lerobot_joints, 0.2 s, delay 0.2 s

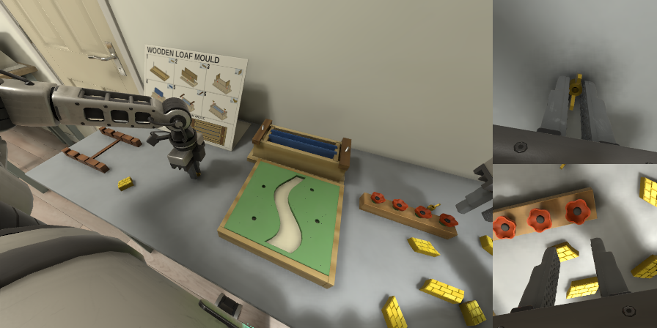R joints 80 57 -76 94 -95 96 34, 472 -307 972, 0 0 -100, 3 -100 0, 33. L joints 91 74 -112 113 -99 71 -39, 369 339 866, 0 0 -100, 98 17 0, 13. Torso joints 426. Base. Head 26 47. Camera 112 35 1298, 61 30 -73, 44 -90 0
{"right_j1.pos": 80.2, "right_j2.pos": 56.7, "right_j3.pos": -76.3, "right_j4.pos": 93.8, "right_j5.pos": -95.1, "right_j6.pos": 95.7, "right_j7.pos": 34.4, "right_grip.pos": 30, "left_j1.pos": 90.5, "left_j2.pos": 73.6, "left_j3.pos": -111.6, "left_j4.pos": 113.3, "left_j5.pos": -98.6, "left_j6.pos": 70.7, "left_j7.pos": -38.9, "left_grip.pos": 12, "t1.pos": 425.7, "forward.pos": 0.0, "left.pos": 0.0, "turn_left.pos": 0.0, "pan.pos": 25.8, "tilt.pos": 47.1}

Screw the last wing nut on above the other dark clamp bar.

{"right_j1.pos": 80.2, "right_j2.pos": 56.8, "right_j3.pos": -76.3, "right_j4.pos": 93.8, "right_j5.pos": -95.1, "right_j6.pos": 95.6, "right_j7.pos": 34.4, "right_grip.pos": 30, "left_j1.pos": 91.7, "left_j2.pos": 74.2, "left_j3.pos": -110.7, "left_j4.pos": 114.1, "left_j5.pos": -97.6, "left_j6.pos": 72.5, "left_j7.pos": -39.1, "left_grip.pos": 0, "t1.pos": 425.8, "forward.pos": 0.0, "left.pos": 0.0, "turn_left.pos": 0.0, "pan.pos": 25.8, "tilt.pos": 47.1}
